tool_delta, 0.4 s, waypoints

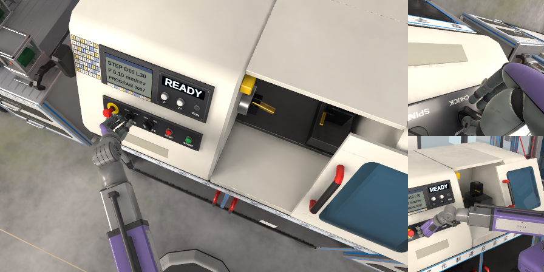R -283 989 410, 43 40 81, -79 59 13, 21, tips 15 30 122, 21 66 123, 4 66 123, -12 64 120, -28 68 108. Camera 1169, 0 94 34, 100 0 0

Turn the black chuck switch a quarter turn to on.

R500501511500500500488t500507500i500494499m500494500r500491500l500492500
